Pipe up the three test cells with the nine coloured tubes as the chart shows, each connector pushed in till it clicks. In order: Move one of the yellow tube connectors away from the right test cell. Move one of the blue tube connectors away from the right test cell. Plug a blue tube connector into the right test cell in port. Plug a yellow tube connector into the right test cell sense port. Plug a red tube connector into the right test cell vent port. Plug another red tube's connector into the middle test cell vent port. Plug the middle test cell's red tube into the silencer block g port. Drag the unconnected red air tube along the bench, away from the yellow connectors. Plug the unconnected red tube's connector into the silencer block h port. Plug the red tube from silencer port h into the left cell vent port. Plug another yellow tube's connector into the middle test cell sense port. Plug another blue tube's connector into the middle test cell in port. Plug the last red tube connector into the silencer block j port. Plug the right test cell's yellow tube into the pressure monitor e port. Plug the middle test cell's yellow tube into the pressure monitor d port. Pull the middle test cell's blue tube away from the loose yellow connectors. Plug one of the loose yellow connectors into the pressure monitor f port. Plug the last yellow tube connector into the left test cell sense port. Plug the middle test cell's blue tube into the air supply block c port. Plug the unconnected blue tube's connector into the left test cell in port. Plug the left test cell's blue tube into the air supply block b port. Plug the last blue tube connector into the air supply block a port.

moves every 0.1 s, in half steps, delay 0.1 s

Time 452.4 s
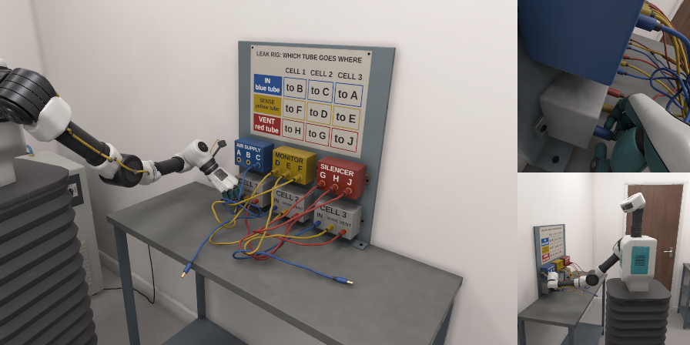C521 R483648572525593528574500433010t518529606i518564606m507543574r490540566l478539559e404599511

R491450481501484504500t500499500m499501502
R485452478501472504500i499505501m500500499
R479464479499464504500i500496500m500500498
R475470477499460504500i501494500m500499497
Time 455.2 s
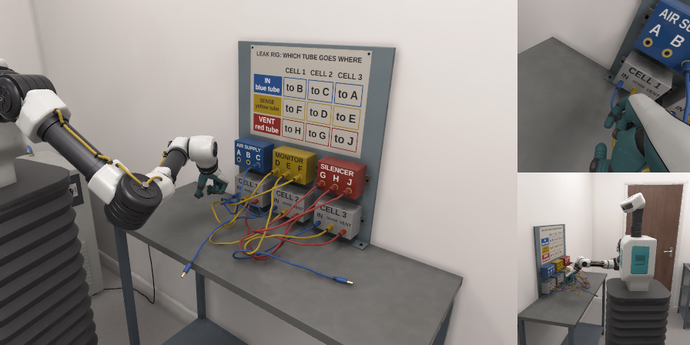C521 R460632535469595501546515588013t517528606i517567608m506544574r490540566l478539559e438584436

R497514464500460502500
R498516460500460502500
R498518458500462500500
R498518458502460500500
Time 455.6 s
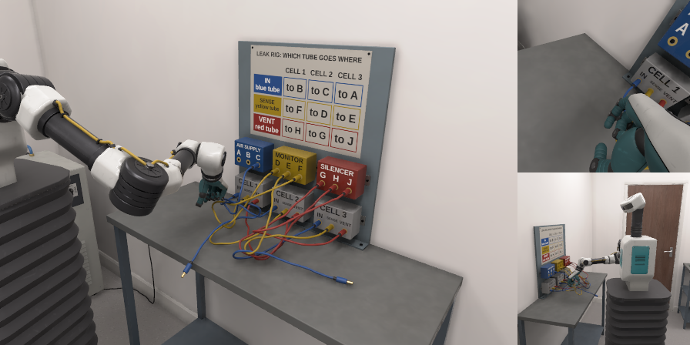C521 R460636525470595491516514598013t517528606i517567608m506544574r490540566l478539559e443573432

R498518456502460500500
R500516454502462500500
R499514452504462501500
R497514452504462501500
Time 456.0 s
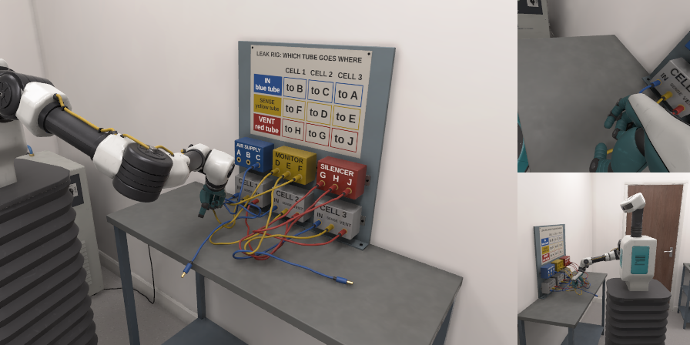C521 R460640517473595486492513599013t517528606i517567608m506544574r490540566l478539559e446565430

R495514452504462501500
R493512450506462501500
R493510448506460501500
R491510449506460501500
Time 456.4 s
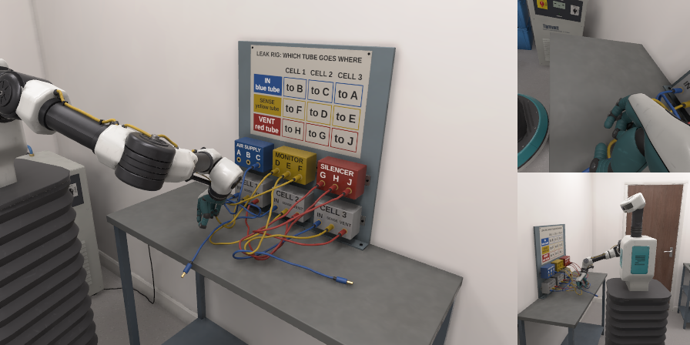C521 R459643506476596483466508594013t517528606i517567608m506544574r490540566l478539559e448560430

R491508449506460501500
R493506448506460501500
R495506448506460501500
R493506450506462501500
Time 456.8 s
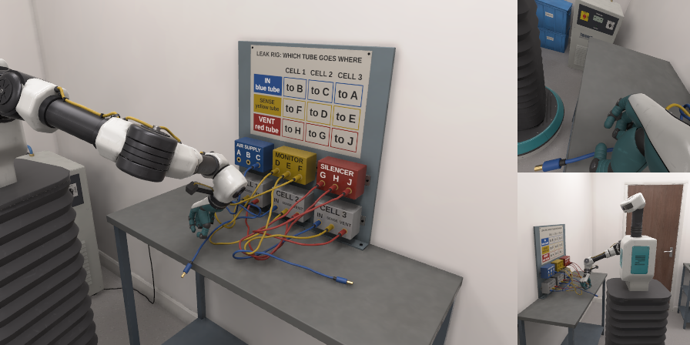C521 R458646496481596481441504581013t517528606i517567608m506544574r490540566l478539559e448557430

R496506454508462499500
R496506458508462499500
R498510470506468497500
R500516486504478497500
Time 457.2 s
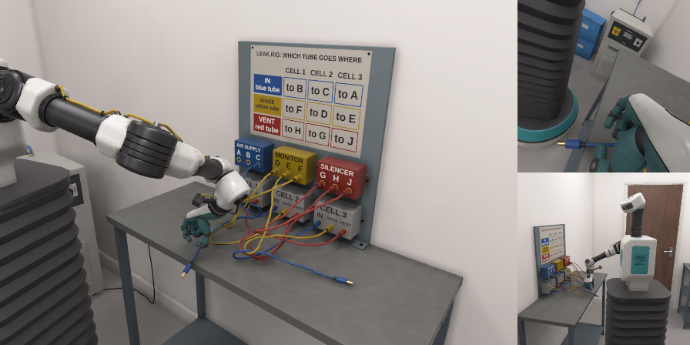C521 R458648487486597483422500562013t517528606i517567608m506544574r490540566l478539559e448557429

R500516498504488499500
R498508502502494500500
hold
hold
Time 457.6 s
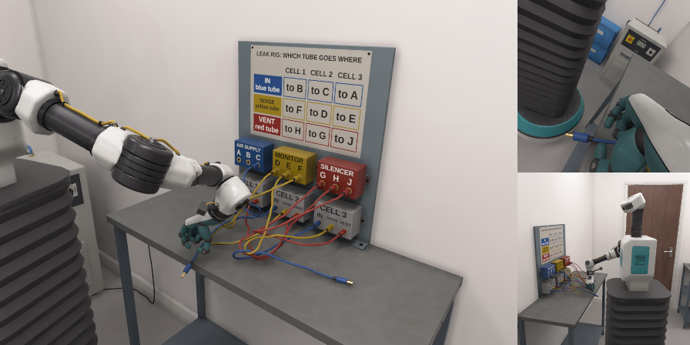C521 R459651486488598484417499556013t517528606i517567608m506544574r490540566l478539559e446564429

hold
R489498491500502500500
R479502483504506497500
R472518476507508495500
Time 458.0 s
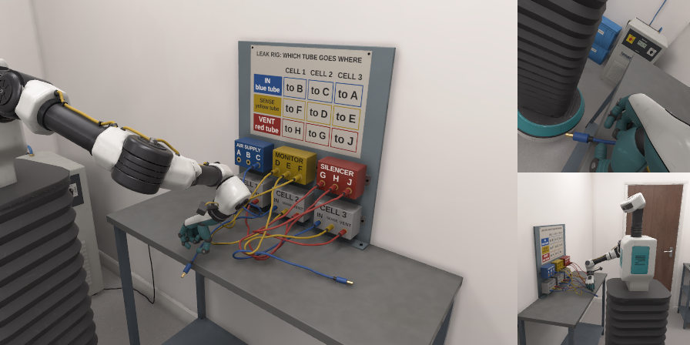C521 R457651485488598484417499557013t517528606i517567608m506544574r490540566l478539559e447558428

R472536476511510492500
R481542482512512488500
R493536493512512486500
R503532504
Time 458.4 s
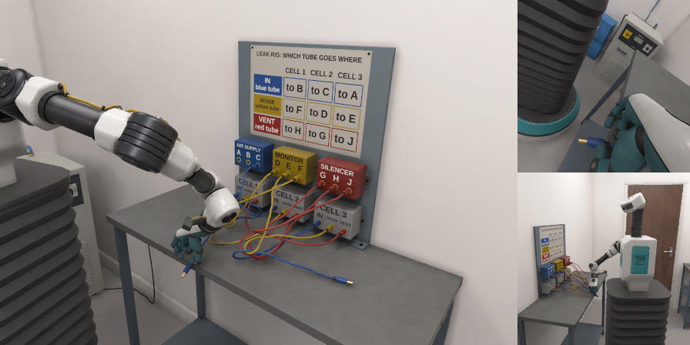C521 R454659481495600493423500563013t517528606i517567608m506544574r490540566l478539559e449551428

R506530511
R503520510
hold
R500498502500500498500
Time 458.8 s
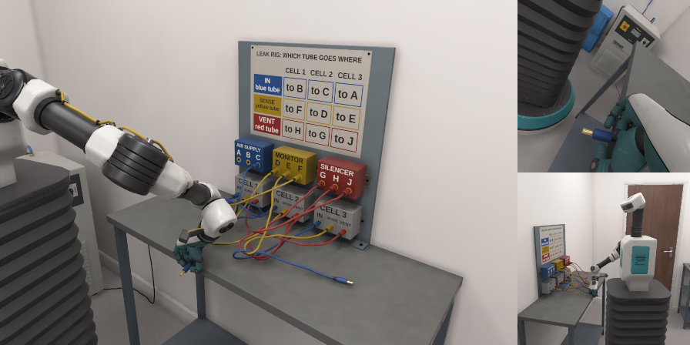C521 R454664482495600495423500564013t517528606i517567608m506543572r490540566l478539559e444562424

R500500502m500500503
hold
Rt500504500i500495500m500500502
hold
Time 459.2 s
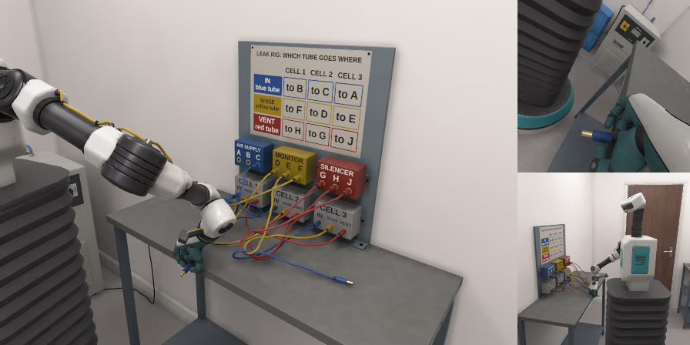C521 R454664482496600495423500564012t517528606i517567608m506543572r490540566l478539559e444562424

Rt500504500i501495500
Rt500499500i501494500
Rt500497500i501494500
Ri500494500
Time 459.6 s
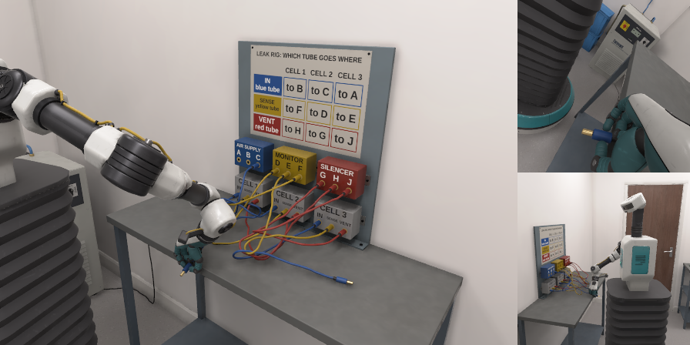C521 R454664483496600495423500564007t517529606i518559608m506543572r490540566l478539559e444562424

Ri500494500
Ri501494499
Rt500503499i500497498
Rt501508498i501494496m500501500r500501498l501500498
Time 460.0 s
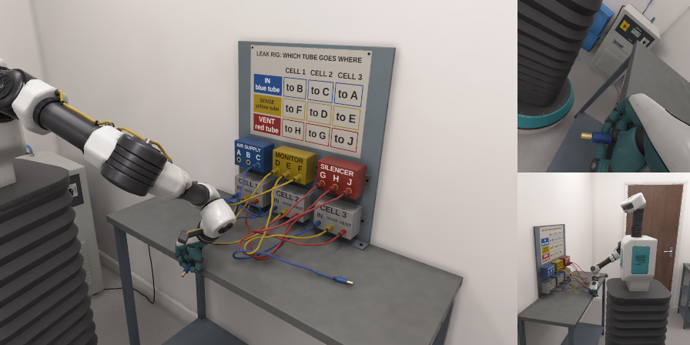C521 R454664483496600495423500564006t517527607i519555609m506543572r490540566l478539559e444562424

Rt501511496i502492494m500500497r500500497
Rt501510496i502490494r500500497l501501497
Rt500510495i502489494m500500497r500500497
Rm500500497r500500497l500500498
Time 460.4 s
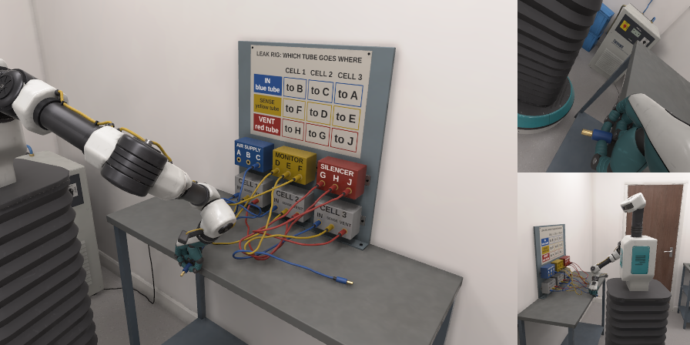C521 R454664483496600495423500564002t518532606i519556608m506543569r490540563l479540556e444562424

Rm500500497r500500497l500500498
Rm500500497r500500497l500500498
hold
Ri503487493m500501498r500501497l500501498
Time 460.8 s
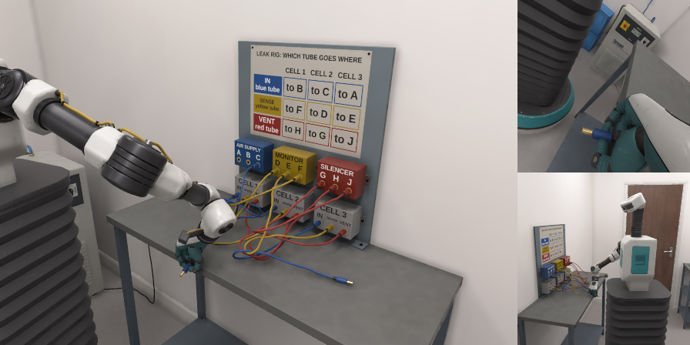C521 R455664483496600495423500564002t519533606i518556609m506544565r490540560l479540554e444563424

R499492504498502500500
R502472516496506503500
R504452532493512505500t500509496m500501499r500501498l500501498
R507446550489522508500
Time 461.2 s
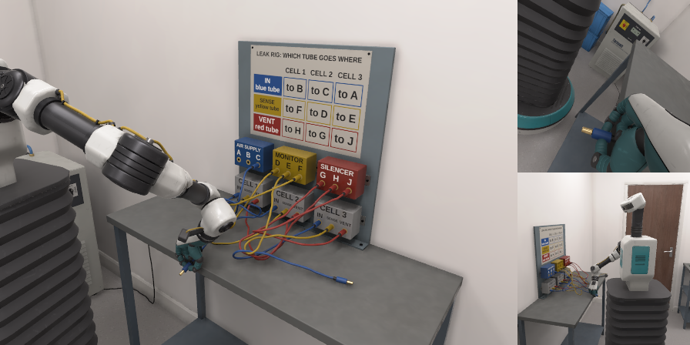C521 R455661484495600493425501566002t519533606i518556609m506545564r490541557l478541552e446558426

R503454554485530508500t499506497i502490494
R502462556487534506500t499504498i501492496m500500499r499502499
R501468552488534504500r499501500
R499476553490534501500i502491496m500499500l500500501
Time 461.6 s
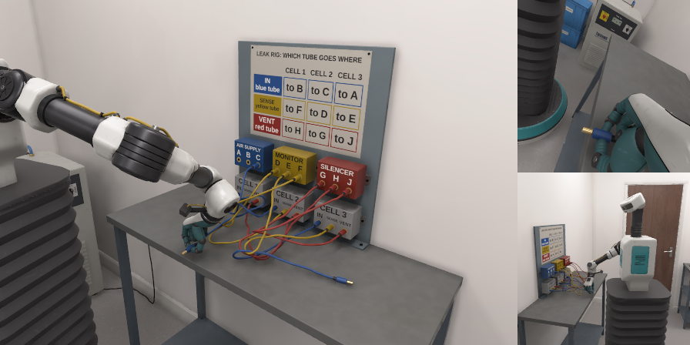C521 R456653495488598486440504580003t518533607i518557610m506545563r490543556l478542551e447558428

R499482551490536499500m500500501
R499484551492536499500
R499486551494536497500
R497486549495536497500
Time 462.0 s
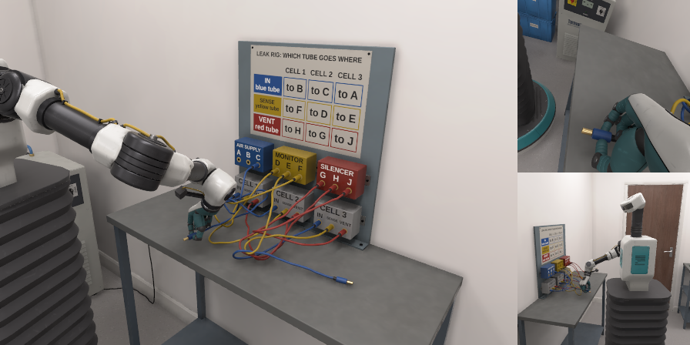C521 R456649506484597482464511593003t518533607i519557610m506545563r490543556l478542551e445564428

R496488547495536495500
R496490545497536494500
R496492543499538494500
R495492539501538494500
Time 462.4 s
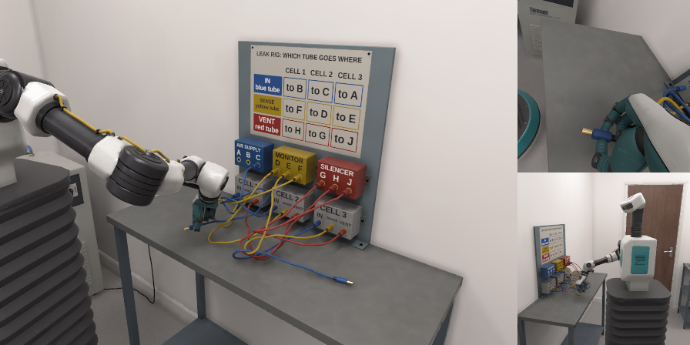C521 R456648514483597484486514598003t518533607i519557610m506545564r490543556l478542551e442572428

R495492537501538492500
R494490533501538492500
R496490527503538492500
R497490521503540492500
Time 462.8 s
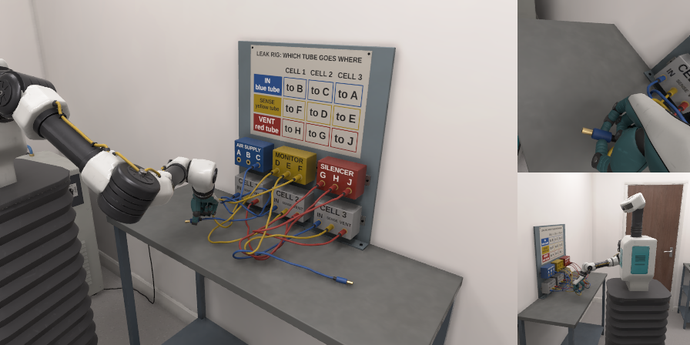C521 R455646522484598490517513598003t518533607i519557610m506545564r490543556l478542551e436581427

R496492517503538492500i501490494
R496490515503538490500t501504498i501491495
R497488510503538490500
R499486504505538489500
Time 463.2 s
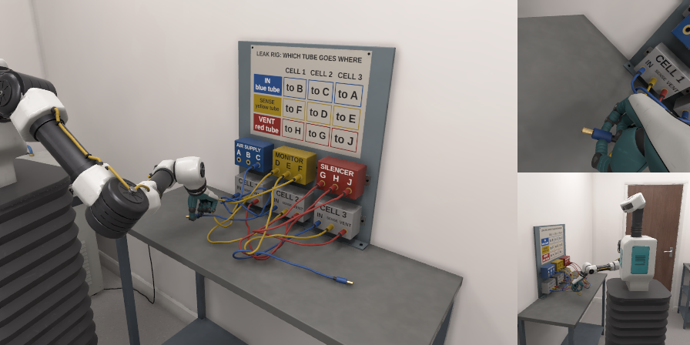C521 R455644525489599496544509590003t519533607i518557610m506545564r490543556l478542551e428590427

R500484500505538489500t500504498
R500482498505538489500
R501480496505536489500t500505497i502490494
R501478494505536489500t500504498i502491495
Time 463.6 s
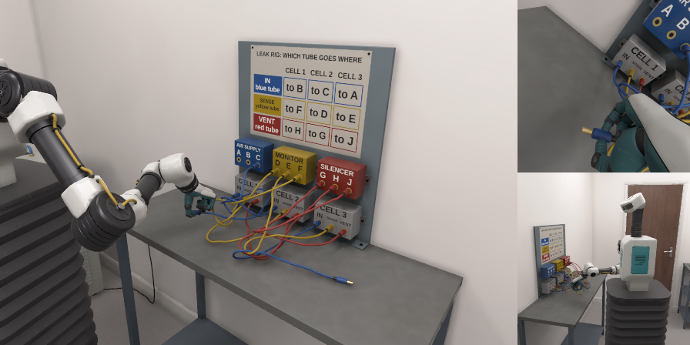C521 R456641524494600501564503577003t519533607i518557610m506545564r490543556l478542551e421597427

R503478490505538491500
R502474488507538491500t500505498i501490494
R504472487507538489500t500504498i500491494
R502470488509536489500
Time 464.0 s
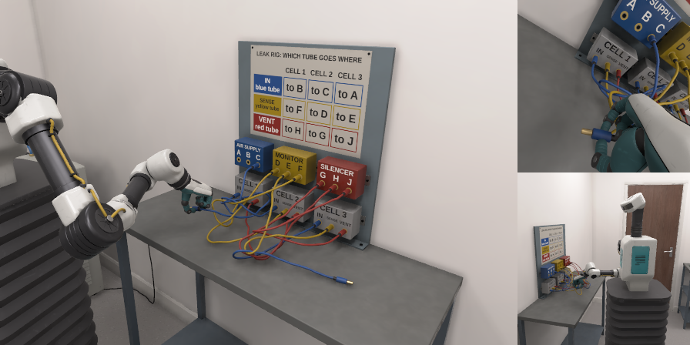C521 R457637522502600506582495557003t518533607i519557610m506545564r490543556l478542551e414602428

R504470487509536491500t500505497i502490494
R504468487509536493500t500504498i502491495m500500499l500500499
R507466491511536492500t500505497i502490494
R507466493511536492500t500506497i502489494
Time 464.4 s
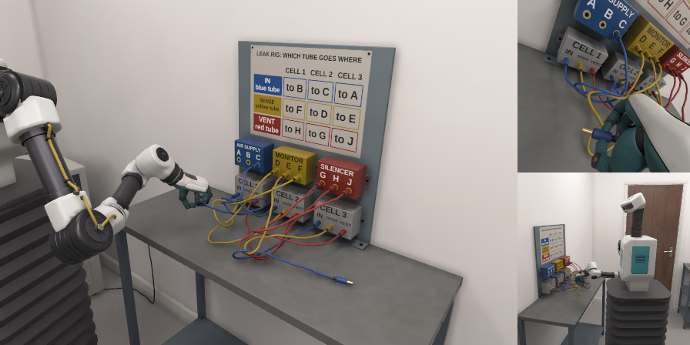C521 R458631519510599512593486533003t518533607i519557610m506545563r490543556l478542551e408607430

R507466495513536494500t500505497i502490494
R510464501515536494500t500506497i502489494l501500500
R513464508518534496500t500505498i502490495
R516466516518534498500t500504498i502491495
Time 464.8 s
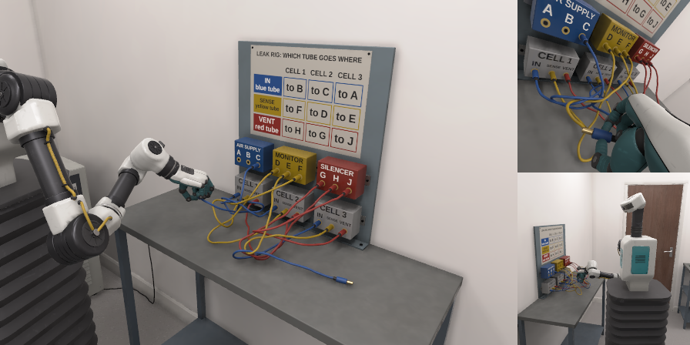C521 R461624518518597519598480507003t518533607i518557610m506545563r490543556l478542551e404611437

R521468523520532497500
R527472533522532497500m500500501
R528474541524530499500l500500501
R531476548526530498500
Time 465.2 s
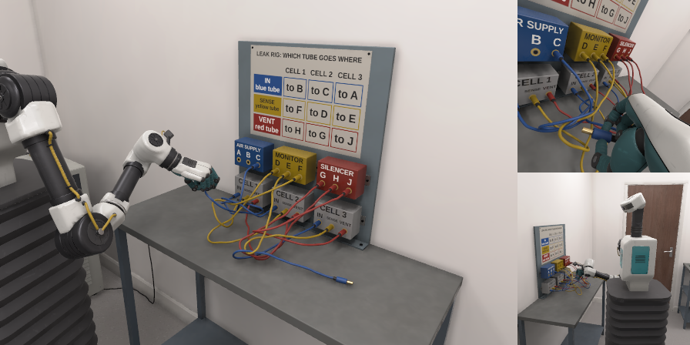C521 R466618524525593528596479482003t518533607i519557610m506545563r490543556l478542551e403615450

R534478556528528498500
R537482564528526500500
R538484567528526500500
R536488572528528500500
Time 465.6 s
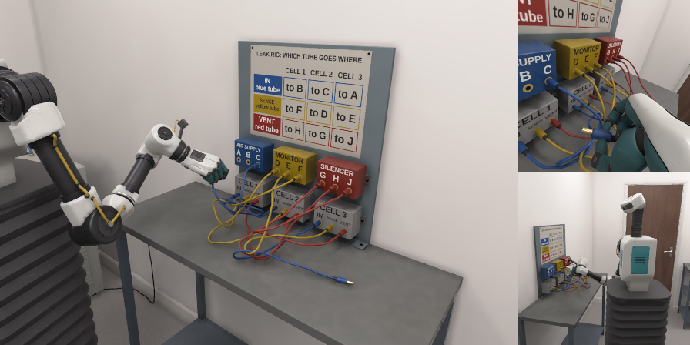C521 R474614536532586540590486460003t519533607i519557610m506545564r490543556l478542551e404616467

R534492574529526502500
R530500571529526502500
R526512559524524501500
R522528543516516500500
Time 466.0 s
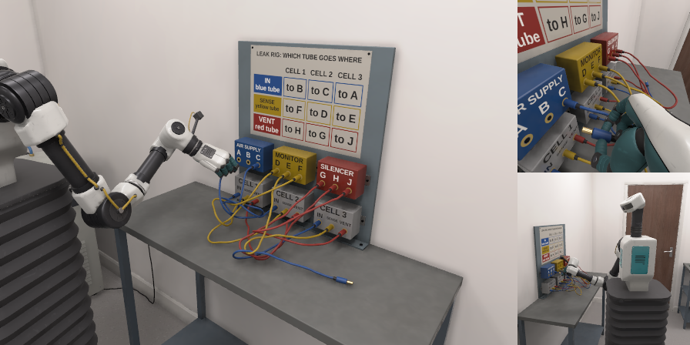C521 R482613551539578550581497441003t519533607i519557610m506545564r490543556l478542551e403613483

R518536528
R508526513502502498500i501490494l501500500
Ri501491495m500500499
hold
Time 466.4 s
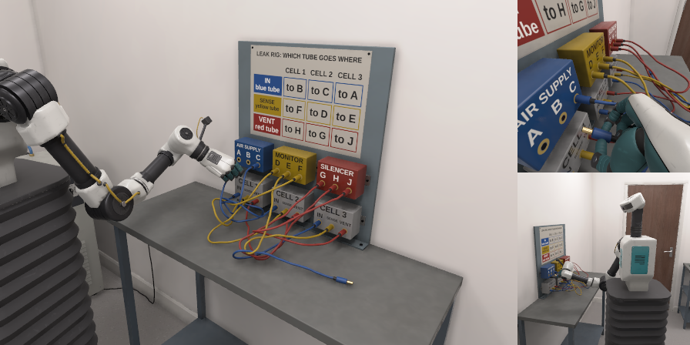C521 R485620556542575551577499437003t519533607i518557610m506545564r490543556l478542551e402613486

hold
R498496498m500500501
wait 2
R497496496
hold
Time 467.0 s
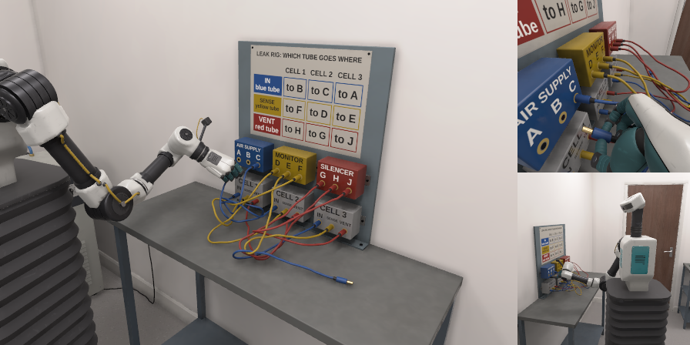C521 R485619556542575551578499437003t519533607i518557610m506545564r490543556l478542551e403613486

R498496498
hold
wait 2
R507494509504502499500
R517494518508506499500
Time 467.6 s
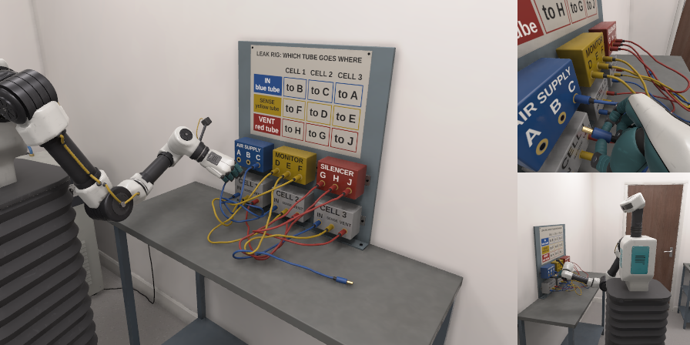C521 R485619556542575551577499437003t519533607i518557610m506545564r490543556l478542551e403612486

R519494522510508499500
R515494520508508499500
R512494516508504499500t499506497i502490494m500500499
R512494514506502497500i502489494
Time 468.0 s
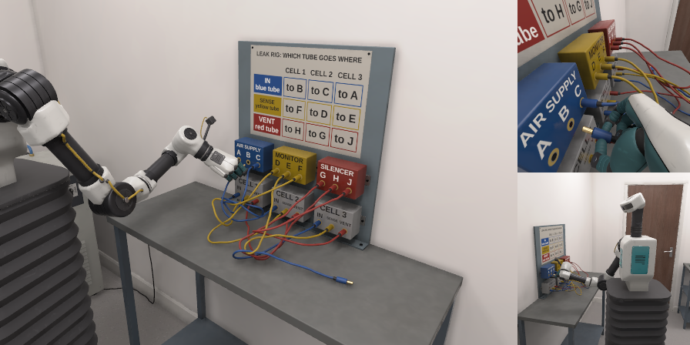C521 R489619560546571553574503433003t519533607i518557610m506545564r490543556l478542551e405610490

R510494511t499508496i502488493
R508494511500500500500i503487493
R508496511t500510495i503486492
R506494511
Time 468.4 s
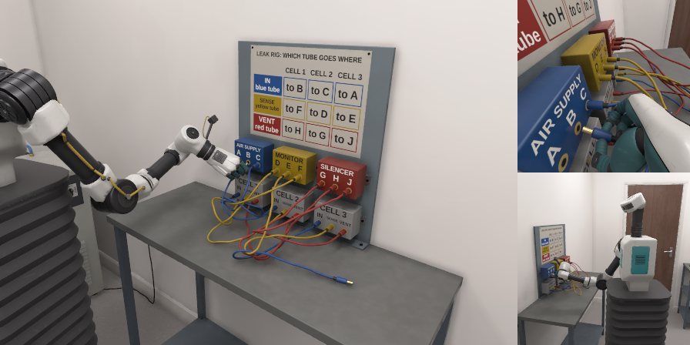C521 R491618562547570554573504431003t519533607i518556610m506545563r490543556l478542551e405609492

R503490510493498505500
R503486508484496512500
R501480508474496520500
R501478508471496524500
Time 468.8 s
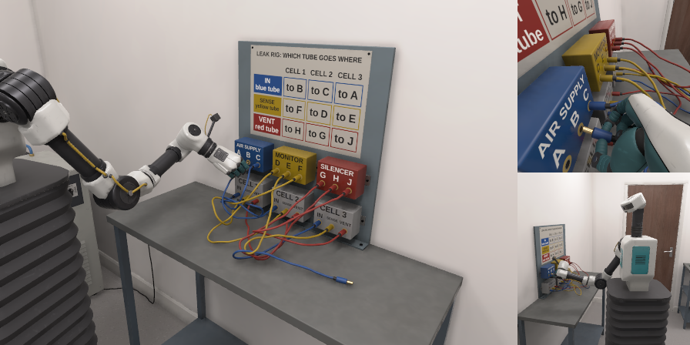C521 R491618562544576549572503431002t519533606i518556610m506545563r490543556l478542551e407606497

R501478510473496522500
R503480510474494520500
R505482507474494518500
R503488504476496517500
